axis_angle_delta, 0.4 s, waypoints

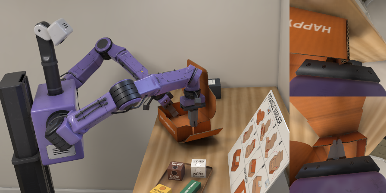R 595 -150 68, -1 0 -100, -99 -13 1, 3. L 565 69 29, 51 12 -85, -14 99 5, 14. Base. Camera 205 -1480 742, 14 92 -36, 98 -18 -10

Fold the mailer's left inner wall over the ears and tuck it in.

right position: 0.0 0.0 -1.8; rotation: -0.08 0.99 0.13 1.3; gripper: 0.8
left position: 0.4 0.2 -1.7; rotation: 0.57 -0.77 -0.28 1.9; gripper: 1.2
base: 0.0 0.0 0.1
